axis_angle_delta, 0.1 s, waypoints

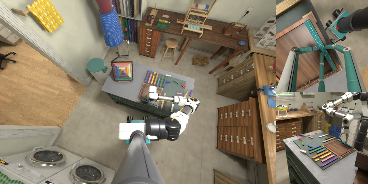R 337 -146 33, -12 3 -99, -19 98 5, 22, tips 0 -17 198, 18 9 199, -14 7 198. Base. Camera 32 -9 1165, 36 0 -93, -1 -100 0

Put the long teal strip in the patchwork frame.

position: -0.1 0.1 -0.1; rotation: 0.91 -0.41 0.01 0.7; gripper: 2.8; thumb: 0.0 -0.3 0.0; index: 0.2 0.1 0.0; middle: -0.3 0.2 0.0
base: 0.0 0.0 0.0
